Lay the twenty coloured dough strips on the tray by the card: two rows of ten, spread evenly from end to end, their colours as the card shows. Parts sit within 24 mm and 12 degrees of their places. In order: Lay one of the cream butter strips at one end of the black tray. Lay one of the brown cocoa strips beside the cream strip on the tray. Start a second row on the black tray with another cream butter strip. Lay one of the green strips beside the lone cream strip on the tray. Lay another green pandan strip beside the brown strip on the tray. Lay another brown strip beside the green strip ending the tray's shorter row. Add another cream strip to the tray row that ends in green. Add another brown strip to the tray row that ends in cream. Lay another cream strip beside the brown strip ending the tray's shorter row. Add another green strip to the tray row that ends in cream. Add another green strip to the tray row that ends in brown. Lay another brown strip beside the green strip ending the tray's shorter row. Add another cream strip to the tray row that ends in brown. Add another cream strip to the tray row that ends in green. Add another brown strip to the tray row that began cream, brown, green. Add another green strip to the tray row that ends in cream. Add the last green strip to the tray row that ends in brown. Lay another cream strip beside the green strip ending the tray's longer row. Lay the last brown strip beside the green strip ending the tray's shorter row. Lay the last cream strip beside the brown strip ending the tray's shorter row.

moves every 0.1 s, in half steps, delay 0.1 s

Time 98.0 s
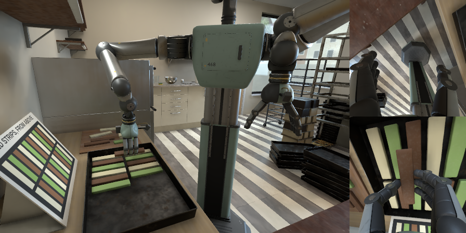C516 R449597447494599513537515408028t500476645i523521646m500521646r477521646e414486485 L580547399501600501403501525126t500576645i523426647m500426647r477426647e644439394

R570498423504498502500
R569500425504498502500e539510379
R570506423504498502500
R567512426504498502500
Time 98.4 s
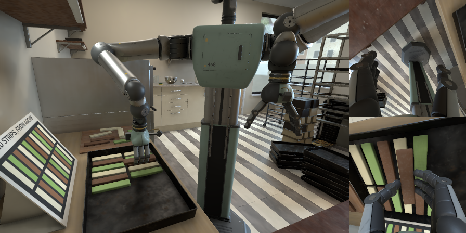C516 R462597432493598516538517409028t500476645i523521646m500521646r477521646e420488465 L580547399501600501403501525126t500576645i523426647m500426647r477426647e644439394

R558522438504498502500
R546530454502498501500
R526528475
R508522493500498500500
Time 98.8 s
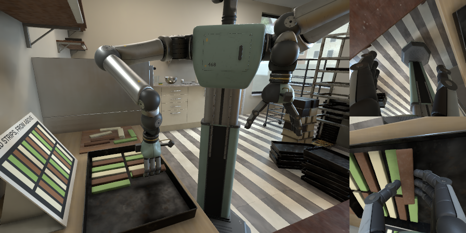C516 R474603419492598519539520410028t500476645i523521646m500521646r477521646e431493446 L580547399501600501403501525126t500576645i523426647m500426647r477426647e645439394

R499512502
hold
hold
hold
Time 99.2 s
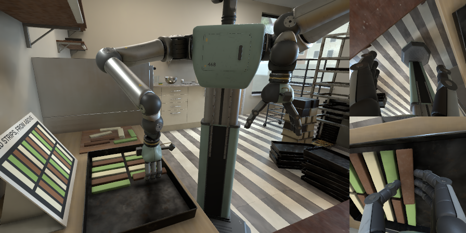C516 R474605419492598519539520410028t500476645i523521646m500521646r477521646e433495444 L580547399501600501403501525126t500576645i523426647m500426647r477426647e645439394

R501512498500502500500i500499500m500499500r500499500
R499522497t500501500
R498518499t500499500i500501500m500501500r500501500
R500508500
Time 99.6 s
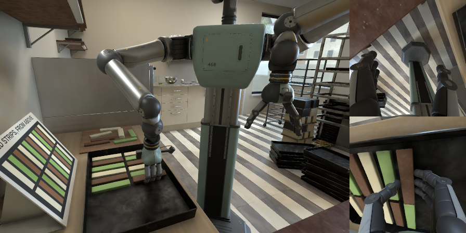C516 R474608418492598519539521410028t500476645i523522646m500522647r477522646e433497444 L580547399501600501403500525126t500576645i523426647m500426647r477426647e645439394

R500500500t500499500i500501500m500501500r500501500
R503492499t500499500i500502500m500502500r500501500
R502478501499504502500t500496500i500504500m500504500r500503500
R497466510499510502500t500493500i500507500m500508500r500507500
